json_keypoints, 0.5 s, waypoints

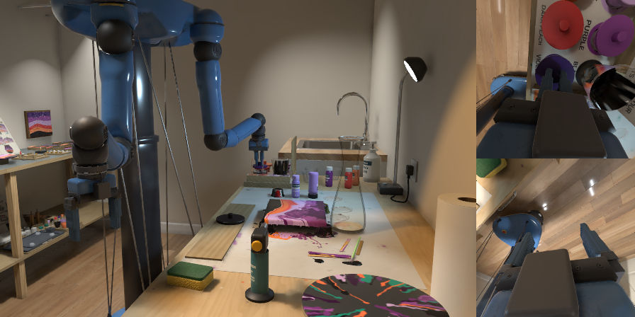R 363 -499 132, 0 0 -100, 1 -100 0, 94. L 60 618 108, -11 24 -97, 90 43 0, 16. Base. Camera 1138 -967 426, -60 78 -15, 79 61 -1
{"right": {"points": [362.6, -499.0, 251.8, 362.7, -441.8, 131.9, 363.3, -555.8, 131.7]}, "left": {"points": [73.3, 590.0, 223.6, 76.2, 626.0, 107.8, 44.0, 610.8, 107.8]}, "base": [0.0, 0.0, 0.000]}

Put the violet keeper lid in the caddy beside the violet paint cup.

{"right": {"points": [362.9, -498.7, 251.8, 362.9, -441.5, 131.9, 363.5, -555.5, 131.7]}, "left": {"points": [74.1, 590.1, 201.1, 84.0, 629.3, 85.2, 37.4, 607.2, 85.2]}, "base": [0.1, 0.2, 0.000]}
